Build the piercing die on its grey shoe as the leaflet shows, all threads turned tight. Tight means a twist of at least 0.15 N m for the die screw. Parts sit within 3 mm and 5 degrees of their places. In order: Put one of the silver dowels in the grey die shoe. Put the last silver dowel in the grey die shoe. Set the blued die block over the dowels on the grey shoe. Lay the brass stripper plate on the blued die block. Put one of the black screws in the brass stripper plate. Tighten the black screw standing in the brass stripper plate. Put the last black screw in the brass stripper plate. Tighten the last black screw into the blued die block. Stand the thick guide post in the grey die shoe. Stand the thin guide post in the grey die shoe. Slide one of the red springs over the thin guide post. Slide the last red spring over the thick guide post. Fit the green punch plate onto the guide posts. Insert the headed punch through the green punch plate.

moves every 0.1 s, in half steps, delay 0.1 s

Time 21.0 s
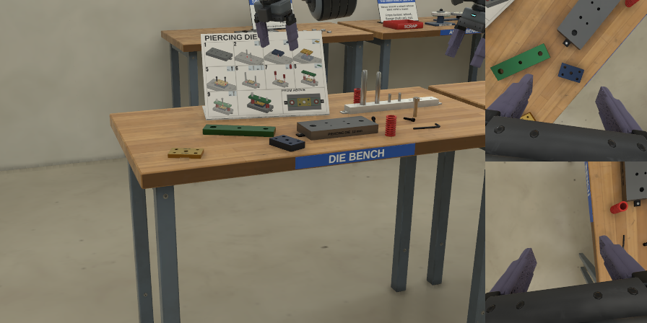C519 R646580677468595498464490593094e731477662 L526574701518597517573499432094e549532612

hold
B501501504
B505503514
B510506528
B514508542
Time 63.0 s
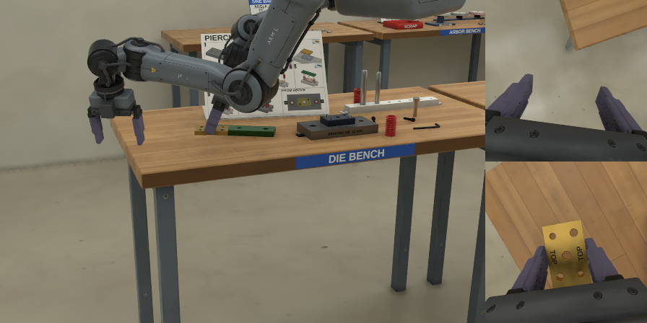C519 R479627686462592501502500600056e567536710 L426618624506597524598499481094e504574582

R596474546500490500500e588470561
R596476546499488498500
R596478547499490498500
R596480546500490500500
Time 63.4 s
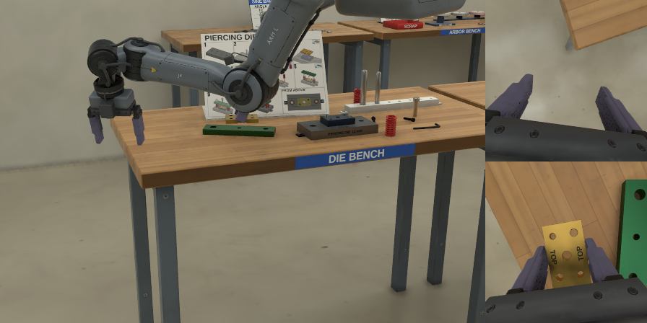C519 R500622696462593498494500600056e587530724 L426618624506597524598499481094e504574582

R596482546500490500500
R596484546498490501500
R596486546498488501500
R598488545500490500500
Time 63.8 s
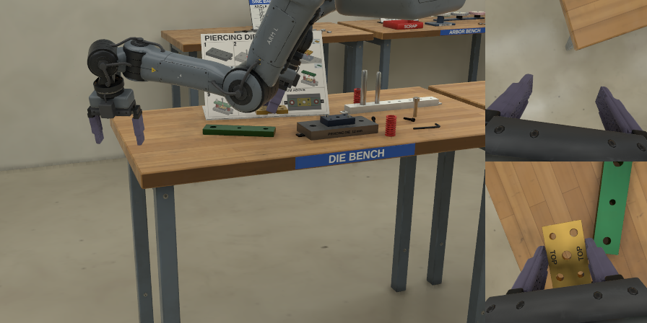C519 R521619706462592495486500599056e609524731 L426618624506597524598499481094e504574582

R598488545500490500500
R596490546500490500500
R596492547500490500500
R598496545500490500500
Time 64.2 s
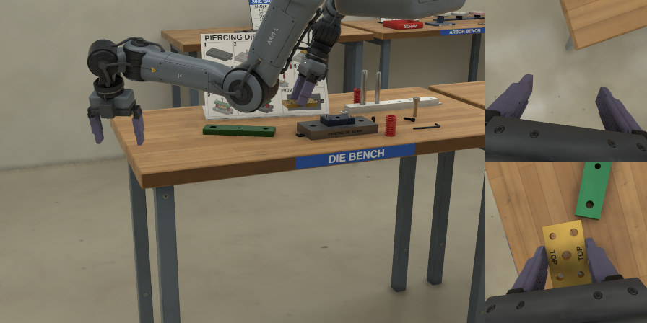C519 R542616716463592492478500598056e631518731 L426618624506597524598499481094e504574582

R598502545500490500500
R595508544500490500500
R584518541500492500500
R567528534500494500500
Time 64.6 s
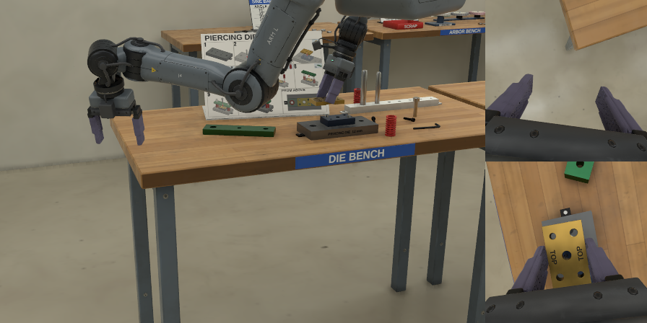C519 R563618726463592489471500596056e649512726 L426618624506597524598499481094e504574582

R540536518
R513534508
R500520500
R498504501502500499500
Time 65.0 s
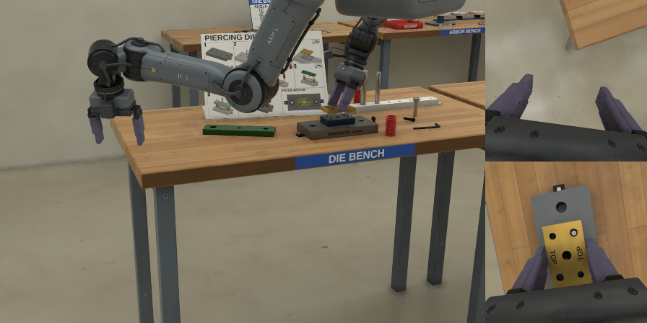C519 R571626729464592488469500595056e652513725 L426618624506597524598499481094e504574582

hold
hold
R501504502
R501510502
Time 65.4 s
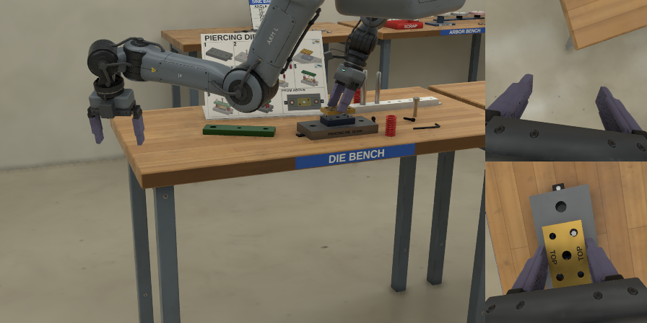C519 R570626729464593489469500595056e652513725 L426618624506597524598499481094e504574582

R502514499
R502516499
R504518499499498498500e487500506
R506520498e485502507
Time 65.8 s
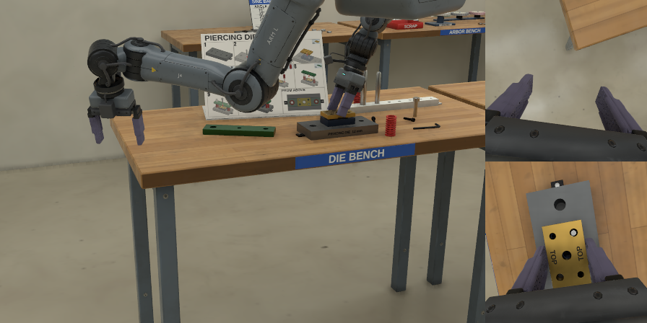C519 R571629729464593488469500595056e651514725 L426618624506597524598499481094e504574582

R505516496499500498500e492506503
hold
R504506499
R500500500500500500500
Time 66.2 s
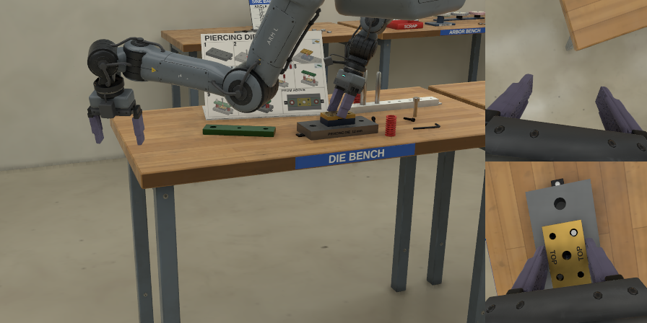C519 R571630729464592488468500595056e650514726 L426618624506597524598499481094e504575582

R500498500
hold
hold
R500500500500500500516
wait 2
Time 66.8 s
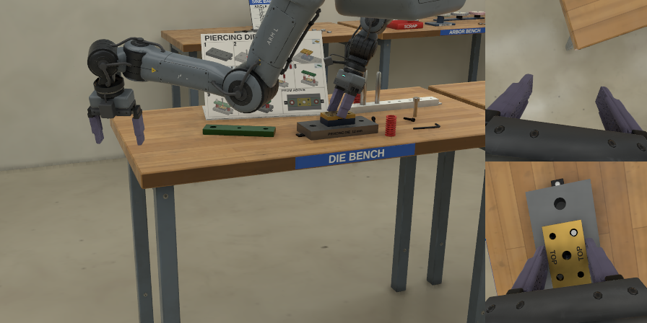C519 R571630729464592488468500595056e650514726 L426618624506597524598499481094e504575582

hold
hold
hold
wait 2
R508480504
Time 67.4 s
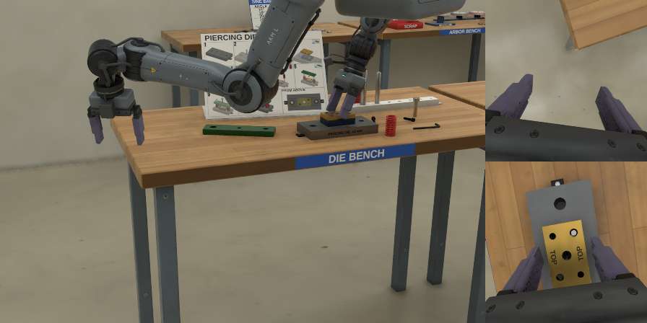C519 R571630729464592488468500595072e650514726 L426618624506597524598499481094e504575582

R515460506497506499500
R522458514488526496500
R525468517478548493460
R521480518473562490460
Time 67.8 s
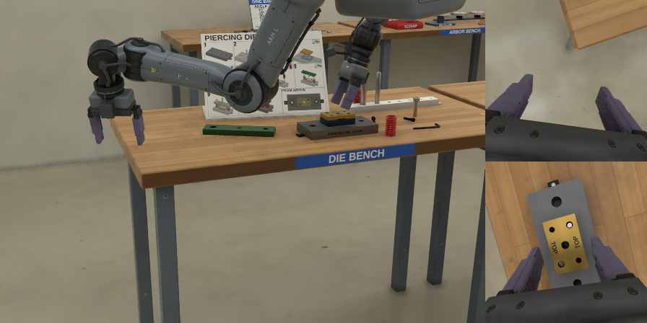C519 R574623731464593487481506598072e654511724 L426618624506597524598499481094e504575582

R518490515471568489460
R516494516470570487500
R516494516470568487500
R516494516470568487467
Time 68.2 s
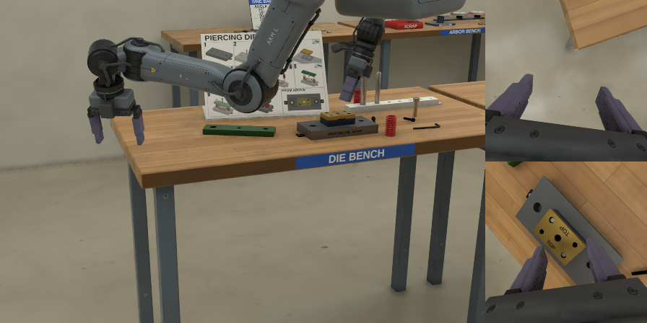C519 R578620735466593485533527590052e657509723 L426618624506597524598499481094e504575582

R518496515470570485500
R516496516471570484500
R516498516471570484500
R516498516471568484500
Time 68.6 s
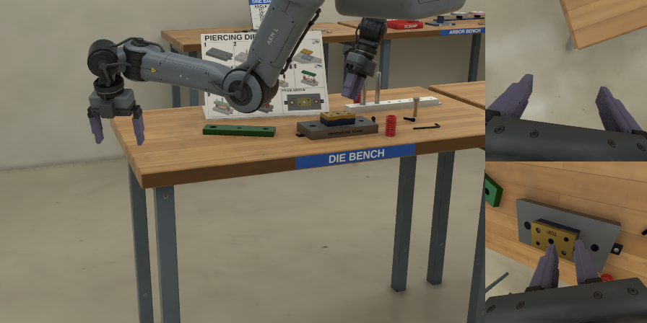C519 R582619738467593482576537553026e657509722 L426618624506597524598499481094e504575582

R516498516473568484500
R516498516473570482500
R516500516473570482500
R516500516473568482500
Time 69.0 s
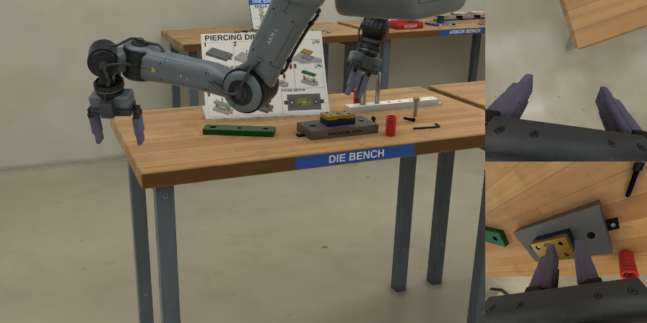C519 R585619742469593479595531499026e657509722 L426618624506597524598499481094e504575582

R516500516473570482500
R516500516475570481500
R517500518474568479500
R514500516474568479500
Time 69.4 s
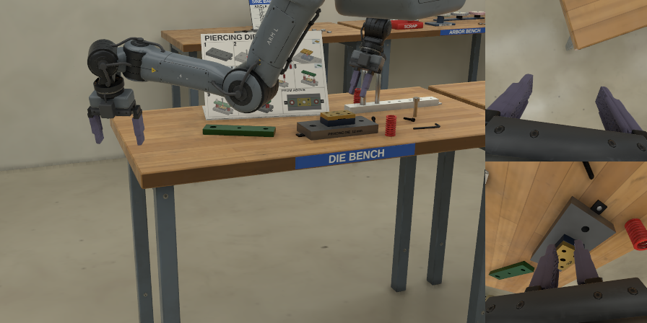C519 R589619746470593477583513445026e657510723 L426618624506597524598499481094e504575582

R514502516476570479500e491498505
R516502516476570479500
R517502518476570479500
R518504515476568479500
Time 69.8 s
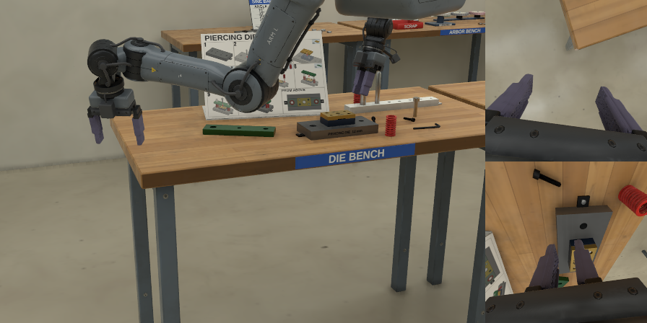C519 R592619749472593474543488411026e655510724 L426618624506597524598499481094e504574582

R516502516476568479500
R514502516475570477500
R516504516475570477500
R514504516477568476500
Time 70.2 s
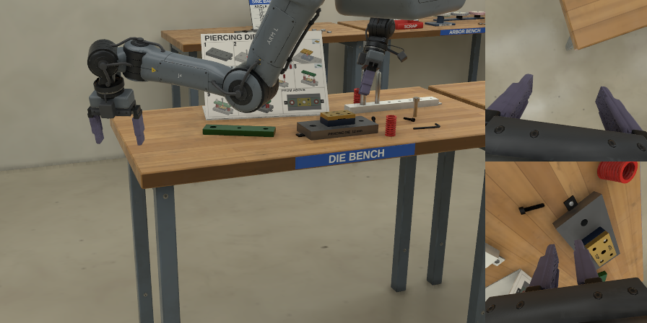C519 R596620753474592471489467406026e653512725 L426618624506597524598499481094e504574582

R516504516476568474500
R516504516478568474500
R516506516478568474500
R516506516478568474500e480504509
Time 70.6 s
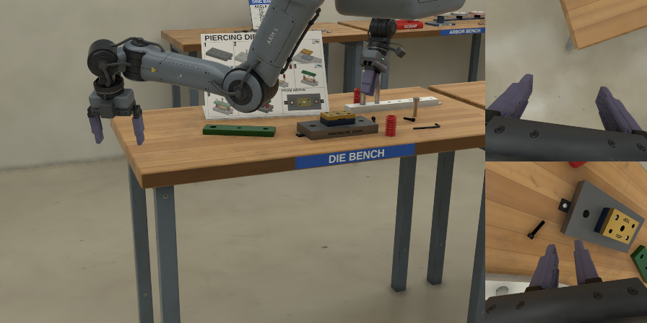C519 R599620756476592469438461432026e650514726 L426618624506597524598499481094e504574582

R514506516478568474500e480506505
R515506518480568473500
R517510513480568471500
R515508514480568473500
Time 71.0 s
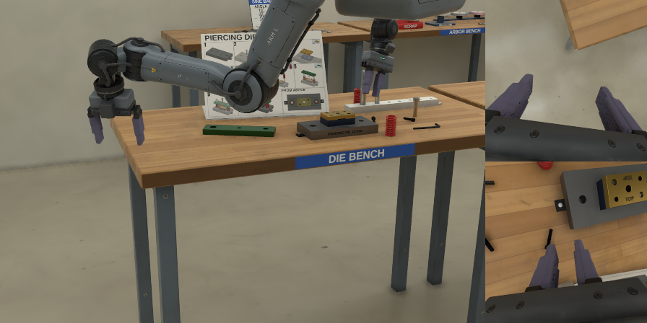C519 R603622760478591466407470480026e646516727 L426618624506597524598499481094e504575582

R513510514480568473500
R513514514482564472500
R513516513483556474500
R510520509487542481500
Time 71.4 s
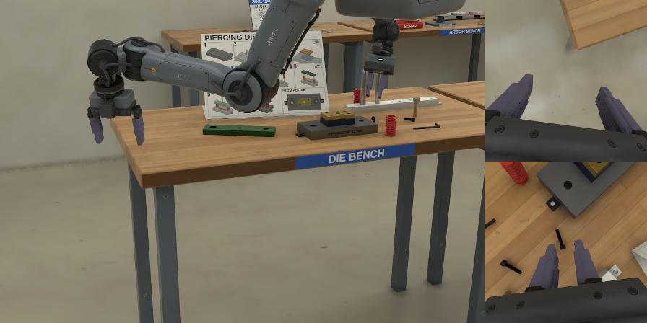C519 R606625763479591464405491531026e640521728 L426618624506597524598499481094e504575582

R506524506494528487500
R504516501
R502506499499504498500
R501500502500500500500
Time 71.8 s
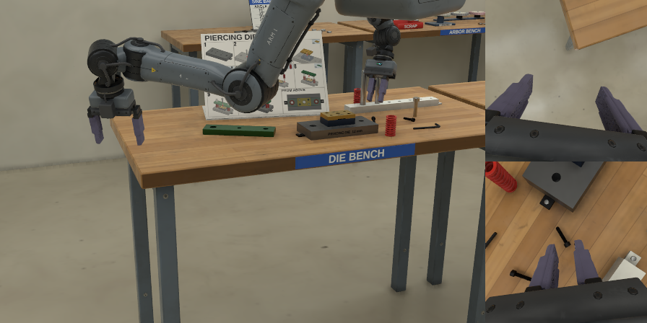C519 R607628764480591463412500548026e635525728 L426618624506597524598499481094e504575582

hold
hold
R498520494
R494540489
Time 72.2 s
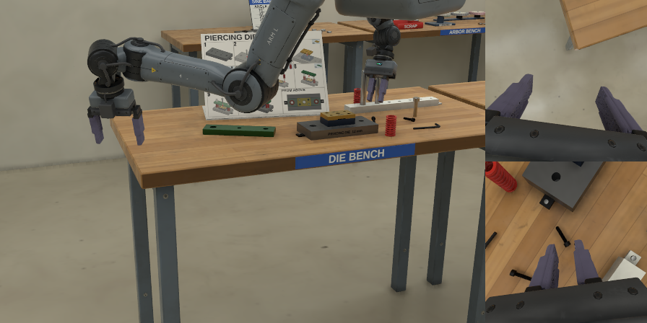C519 R607629764480591463412500548026e634525728 L426618624506597524598499481094e504575582

R492550484
R493548485
R495540491e486518496
R496530493e489512498
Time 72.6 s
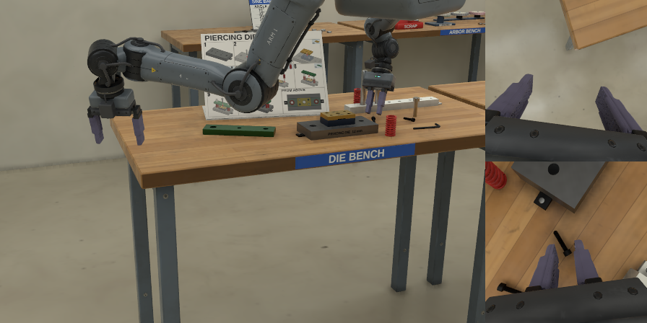C519 R606639761480590463412500547026e630531727 L426618624506597524598499481094e504575582

R499514496
hold
hold
R500500500500500500474
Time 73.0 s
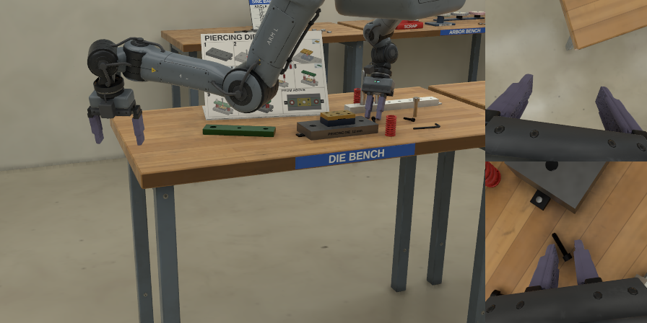C519 R605642760480591463412500547026e629533727 L426618624506597524598499481094e504575582

hold
hold
hold
hold
hold
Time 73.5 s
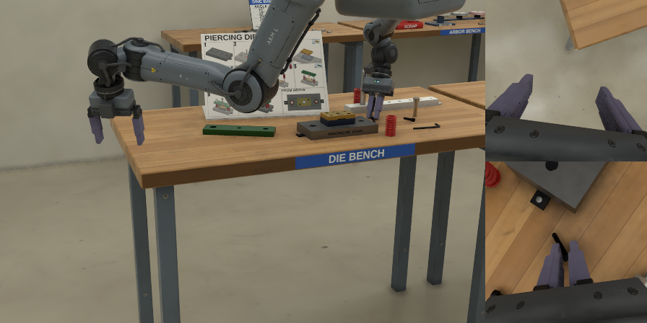C519 R605642760480591463412500547013e629533727 L426618624506597524598499481094e504575582

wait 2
R497482499501500502500
R494464496504496505500
R491460492513490514500
R483462487524484526500
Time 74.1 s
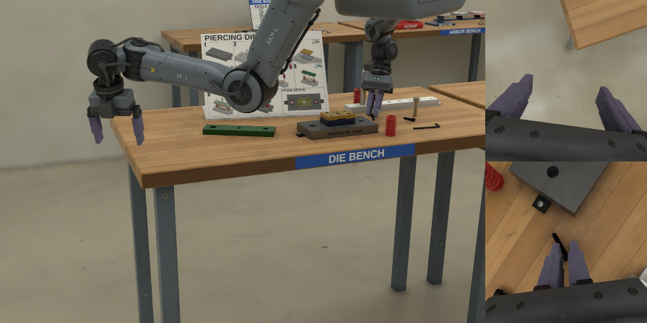C519 R605638760479591464411498546013e635529727 L425618624506597524598499481094e504575582

R476462481532478531500
R471462478538474536500
R467464477542472536500
R466466474546474535500
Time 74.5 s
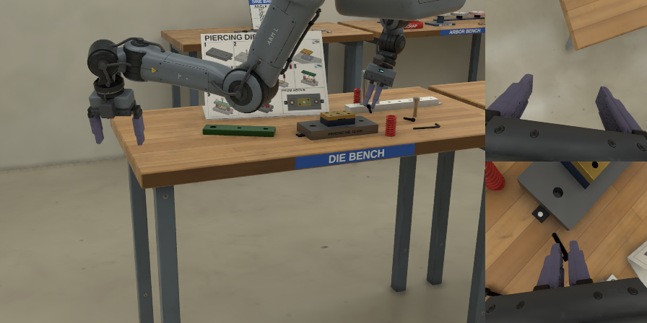C519 R600630756464591480409470528013e656516722 L426618624506597524598499481094e504575582

R467468471546474531500
R469468470550476528500
R469470472551478525500
R469470470552478522500
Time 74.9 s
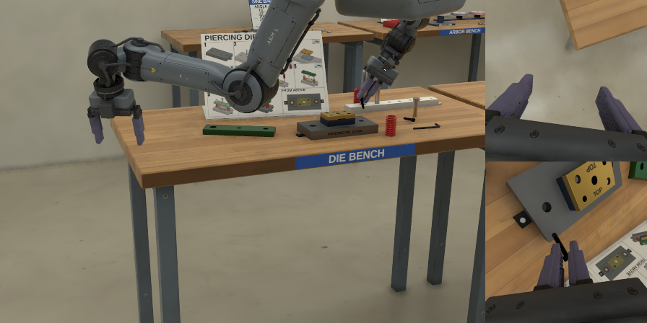C519 R593623750445584502417445495013e666504717 L426618624506597524598499481094e504575582

R467472471555478519500
R466474469556482517500
R468476469558484514500
R468478469560486514500
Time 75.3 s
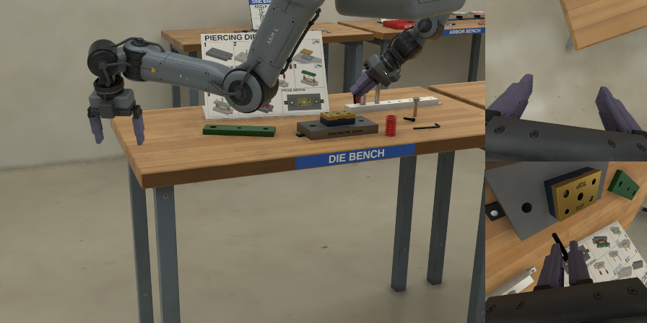C519 R585617743431569524429443458013e668502715 L426618624506597524598499481094e504575582

R468490467554490509500
R469504466544492506500
R477518476529496505500
R490528491513498502500
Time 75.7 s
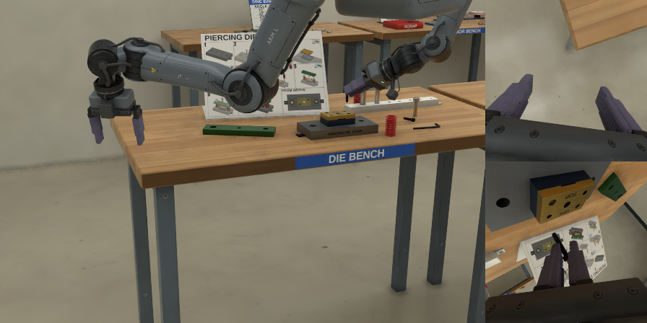C519 R579614736424551541437460433013e666513716 L426618624506597524598499481094e504575582

R498524501
R501510502
hold
hold
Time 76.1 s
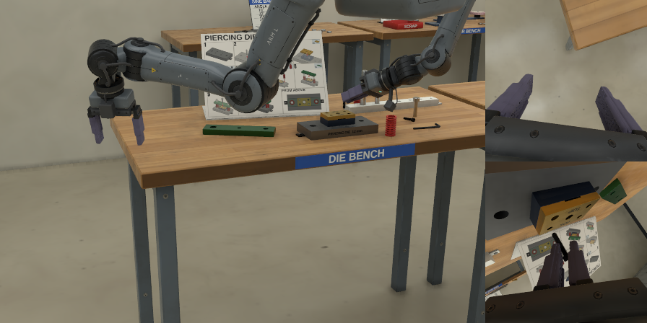C519 R578619735423548543438464430013e664520716 L426618624506597524598499481094e504575582

R502506499501500502500
R504512499
R502516499
R500514500
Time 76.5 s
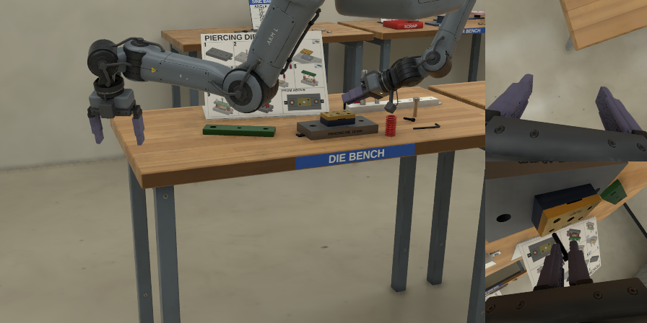C519 R578620735423547543438464430013e664521716 L426618624506597524598499481094e504575582

hold
hold
hold
R500508500499500498500
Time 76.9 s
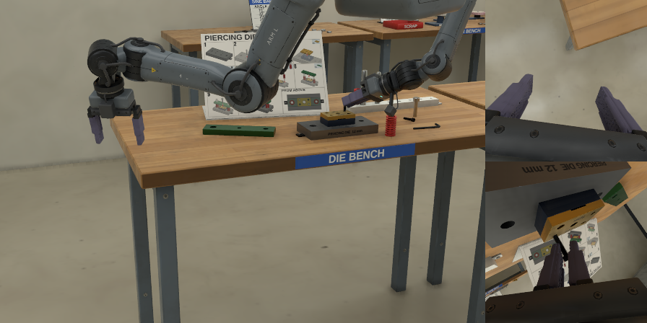C519 R578622734423547543438463430013e663523716 L426618624506597524598499481094e504575582

R500516500498500494500
R500512500494500487500
R500504500487500481500
R502502499485500474500
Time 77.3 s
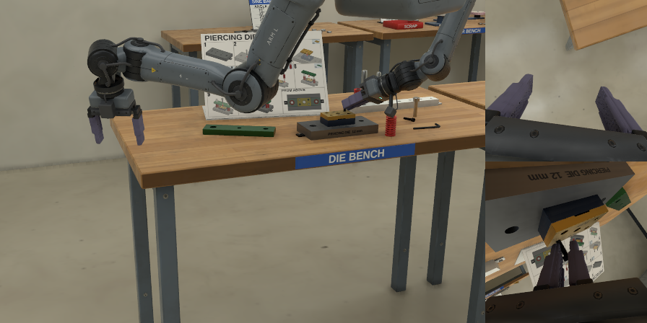C519 R578624734426552542437465431013e663522716 L426618624506597524598499481094e504575582

R503502497483500470500
R503504497481500470500
R501504497481500470500
R501504496481500469500
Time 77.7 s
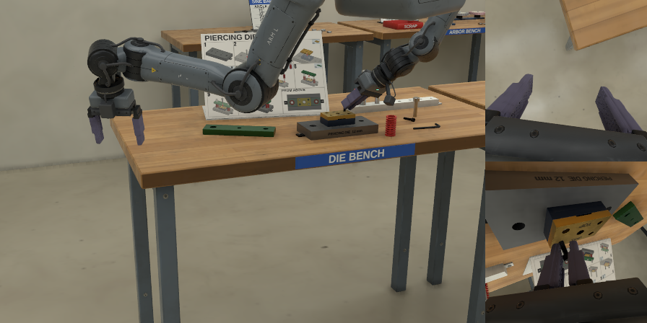C519 R579625735439571535430471435013e665513717 L426618624506597524598499481094e504575582

R500506494481498469500
R499506492480498471500
R499506492480500471500
R499508492479500469500
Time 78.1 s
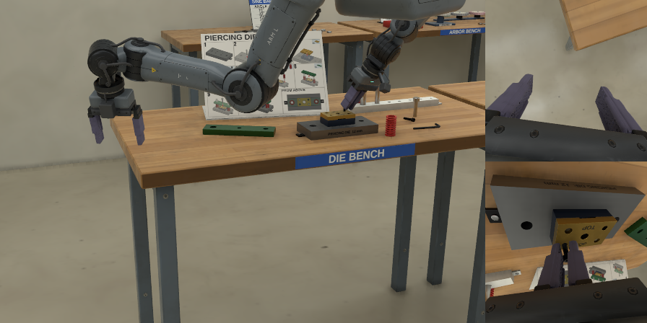C519 R579626735457587525424480438012e663511718 L426618624506597524598499481094e504575582

R499508492479498469500
R500508494480498471500
R500510494480500471500
R501508496481500470500
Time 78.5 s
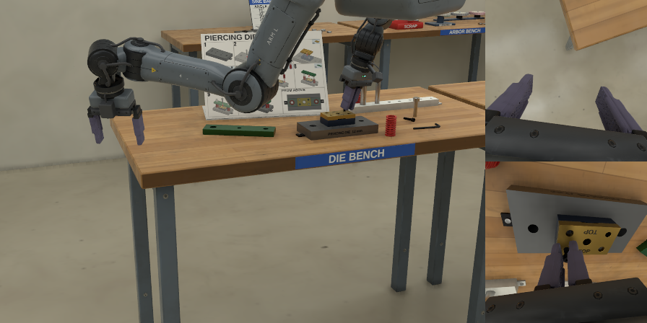C519 R580627734478597513421490440012e657516722 L426618624506597524598499481094e504575582

R499504496485500474500
R499502498489500480500
R500502500494500487500
hold
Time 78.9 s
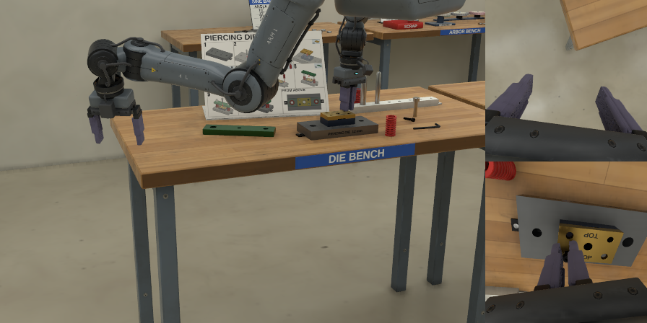C519 R580627734497600501419498441012e646524725 L425618624506597524598499481094e504575582

hold
hold
R499500498498500501510
R499500498498500501508
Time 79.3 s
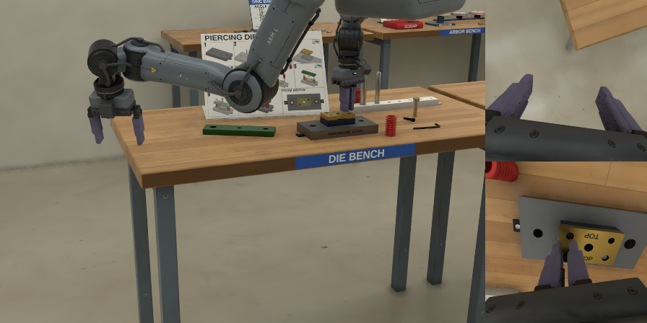C519 R580628734499600500419500441012e645525725 L426618624506597524598499481094e504575582

hold
hold
hold
hold
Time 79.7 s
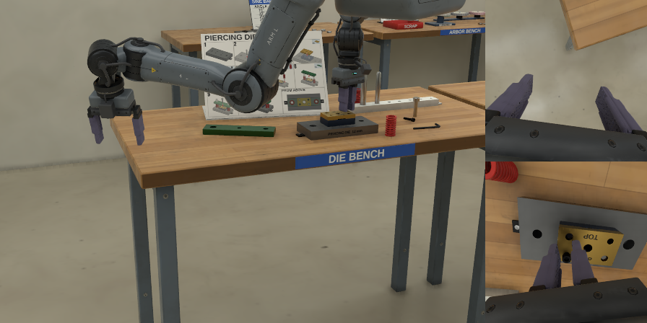C519 R579628733499600500419499441020e645525725 L426618624506597524598499481094e504575582

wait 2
R497502510501490497500
R493504515501472497500
R491504511500440500500
R497502503500412500500
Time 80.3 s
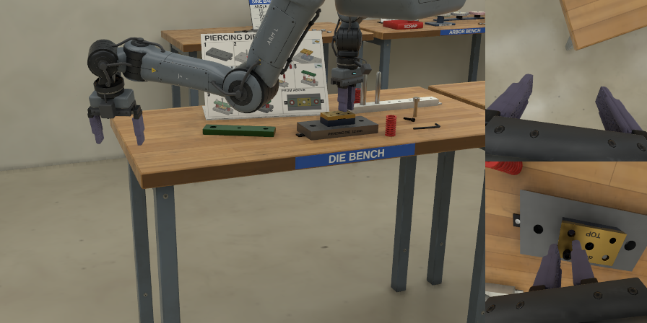C519 R579628735500600500426500433020e643525726 L426618624506597524598499481094e504575582

R500500500500400500500
R500500500500398500500e496488506
R500500500500398500500
R500498500500398500500
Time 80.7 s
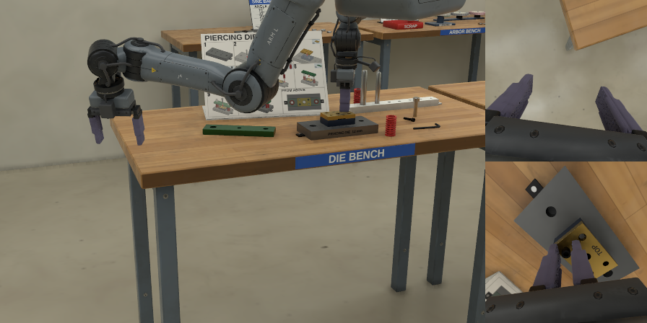C519 R578628736500600500488500401020e642524726 L426618624506597524598499481094e504575582

R500500500500398500500
R500500500500396500500
R500500500500396500500
R500500500500398500500
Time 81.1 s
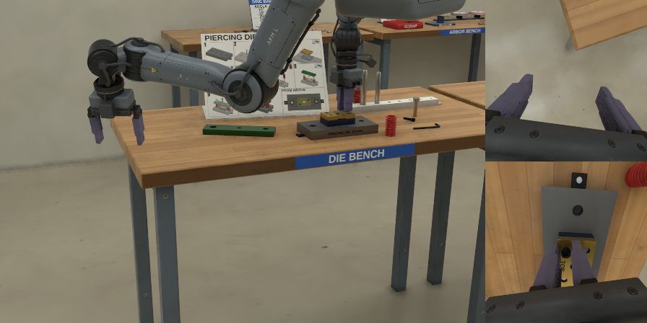C519 R578628736500600500562500421020e642523727 L426618624506597524598499481094e504575582

R500500500500398500500
R500500500500398500500
R500500500500398500500e495490504
R500500500500396500500
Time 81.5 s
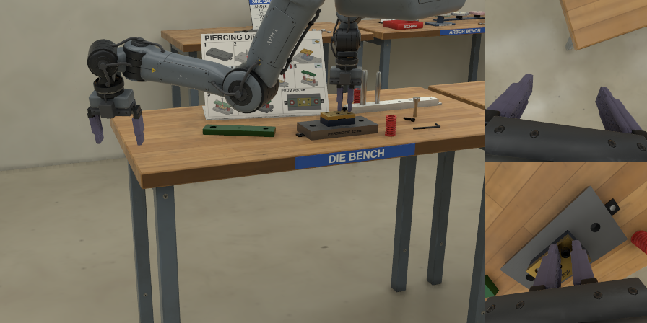C519 R578628736500600500599500487020e642522727 L426618624506597524598499481094e504575582

R500500500500396500500
R500500500500398500500
R500500500500398500500
R500500500500396500500
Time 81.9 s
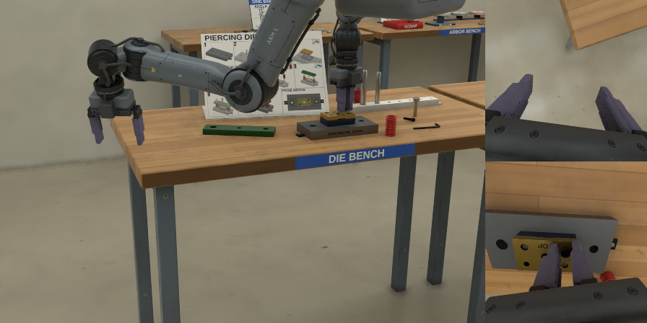C519 R578628736500600500579500561020e641521728 L426618624506597524598499481094e504574582

R500500500500396500500
R500500500500398500500
R500500500500398500500e493490504
R500500500500396500500
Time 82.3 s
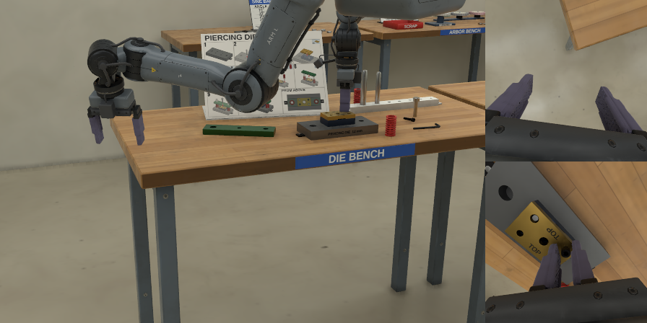C519 R578628736500600500513500599020e641520728 L426618624506597524598499481094e504574582

R500500500500398500500
R502500499499398498500
R500500500499396498500
R498500501500404500500
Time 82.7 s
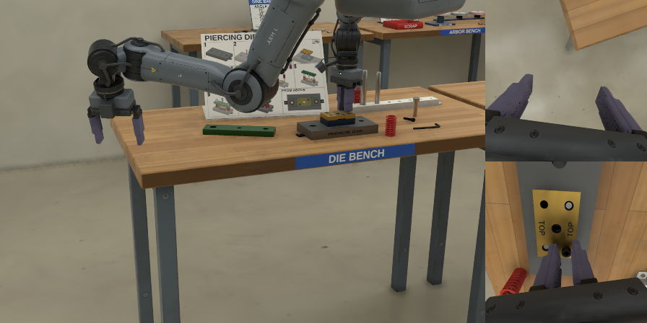C519 R579628736500600500439500579020e640518729 L426618624506597524598499481094e504574582

R500500500500440500500
hold
hold
R500500500500500500480
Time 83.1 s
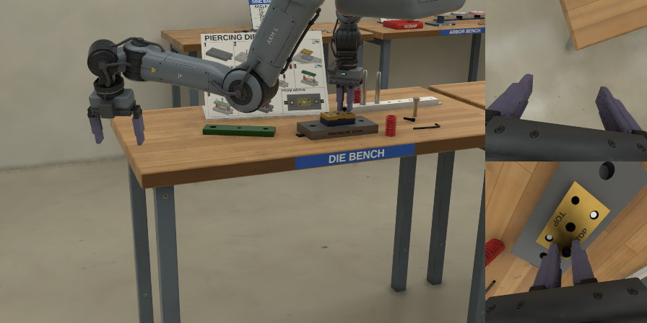C519 R578628736500600501410500543020e639518729 L426618624506597524598499481094e504574582

hold
R500500500
hold
hold
hold
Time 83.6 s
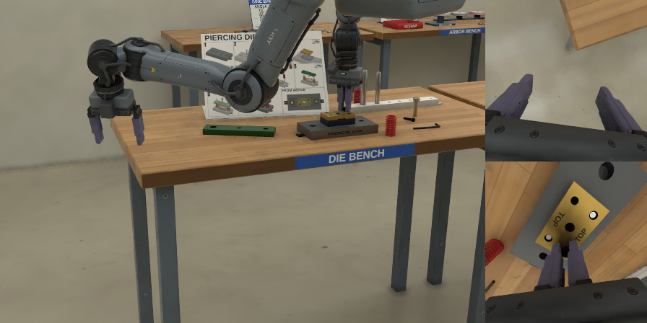C519 R578628736500600501410500543012e639518729 L426618624506597524598499481094e504574582

R502500499500508500500
R502500499500546500500
R502500499500588500500
R500500500500606500500
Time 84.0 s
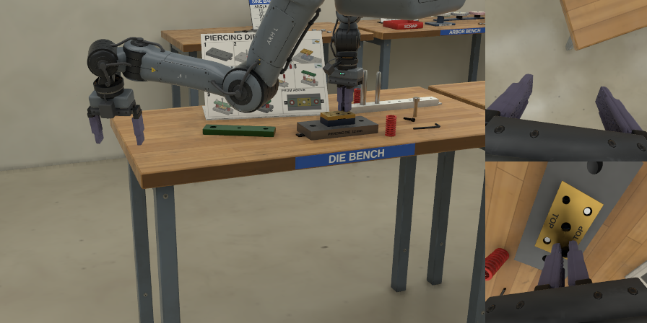C519 R578628736500600501423500564012e639518729 L426618624506597524598499481094e504574582

R500500500500608500500
R500500500501608502500e502500499
R500500500501608502500
R500500500500608500500
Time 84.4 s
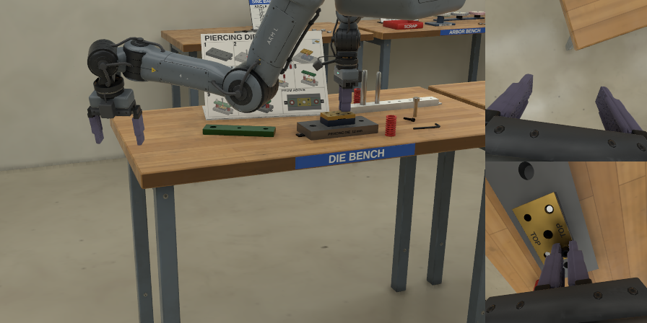C519 R578628736500600500495500600012e640519728 L426618624506597524598499481094e504574582

R500500500500608500500
R500500500502608499500
R500500500502610499500
R501500502500610500500
